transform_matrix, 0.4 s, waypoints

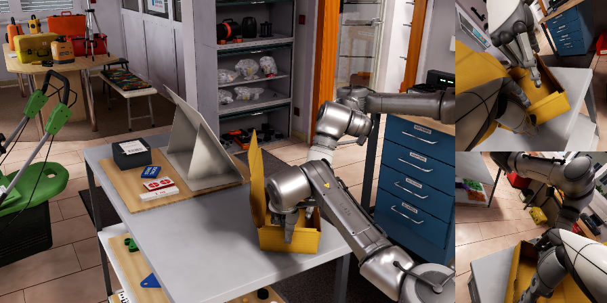R 573 11 107, 5 -11 -99, 39 92 -8, 73, tips 9 -10 133, 17 112 134, 7 47 80, -11 43 71. L 648 89 47, 0 -2 -100, -10 99 -2, 1, tips 18 -39 121, 19 -64 123, 7 -49 68, -11 -46 60. Base. Camera 664 1046 692, 13 -91 -39, -99 -13 -2
right matrix: -0.921 0.386 0.045 0.573 0.379 0.919 -0.111 0.011 -0.085 -0.085 -0.993 0.107; gripper: 0.073; thumb: 0.009 -0.010 0.133; index: 0.017 0.112 0.134; middle: 0.007 0.047 0.080; ring: -0.011 0.043 0.071
left matrix: -0.995 -0.104 -0.001 0.648 -0.104 0.994 -0.018 0.089 0.003 -0.018 -1.000 0.047; gripper: 0.001; thumb: 0.018 -0.039 0.121; index: 0.019 -0.064 0.123; middle: 0.007 -0.049 0.068; ring: -0.011 -0.046 0.060
base: 0.000 0.000 0.000

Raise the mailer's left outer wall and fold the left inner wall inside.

right matrix: -0.978 0.122 0.169 0.591 0.125 0.992 0.002 -0.012 -0.168 0.023 -0.986 0.099; middle: 0.007 0.047 0.079; ring: -0.011 0.044 0.071
left matrix: -0.994 -0.106 -0.001 0.648 -0.106 0.994 -0.014 0.089 0.002 -0.013 -1.000 0.046; gripper: 0.000; thumb: 0.022 -0.064 0.108; index: 0.024 -0.041 0.108; ring: -0.011 -0.047 0.061
